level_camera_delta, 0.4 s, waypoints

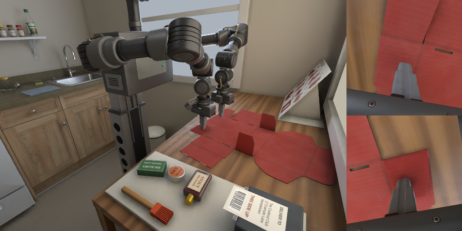R 126 409 749, 3 100 3, -70 0 72, 0. L 241 397 858, 0 100 0, 71 0 -71, 0. Base. Camera 431, -2 42 91, 100 5 0

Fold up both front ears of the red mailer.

R502509500500500500501 L549466546513493488500 B500500500
